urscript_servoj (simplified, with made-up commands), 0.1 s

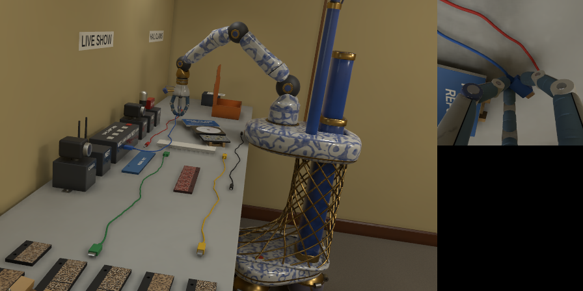R joints 4 45 -14 87 12 50 61, 573 -122 49, -1 0 -100, 12 -99 0, 14, tips 0 -9 147, 21 13 147, -11 5 147. Torso joints 528. Base. Camera 211 2019 508, 6 -96 -27, -99 -10 12
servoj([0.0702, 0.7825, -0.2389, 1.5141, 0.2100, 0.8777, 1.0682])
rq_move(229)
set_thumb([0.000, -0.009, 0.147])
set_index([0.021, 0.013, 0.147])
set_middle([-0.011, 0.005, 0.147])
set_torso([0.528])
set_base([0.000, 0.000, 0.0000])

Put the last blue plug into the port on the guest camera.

rq_move(254)
set_thumb([0.000, -0.004, 0.146])
set_index([0.010, 0.008, 0.142])
set_middle([-0.001, 0.005, 0.143])
set_base([0.000, 0.000, 0.0001])
